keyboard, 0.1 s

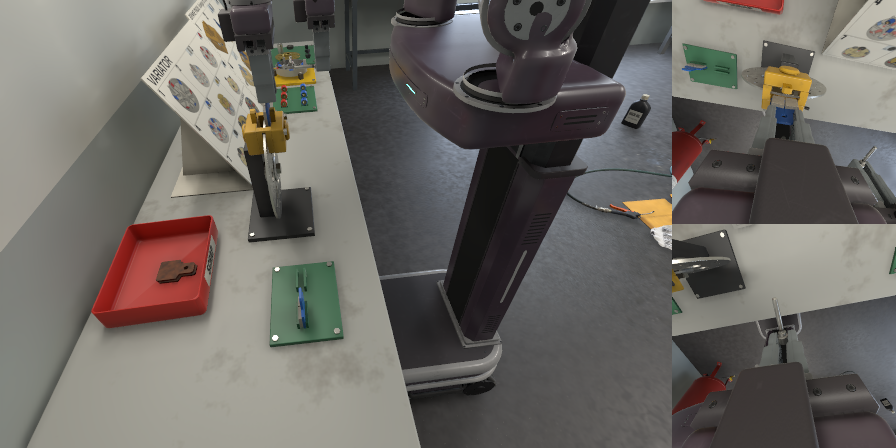R -37 242 743, 0 100 0, -10 0 100, 12. L -121 220 558, 0 100 0, -10 0 99, 23. Base. Camera 1303, -3 68 73, 100 4 0

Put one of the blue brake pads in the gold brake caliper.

R> x12 L> f3 x23
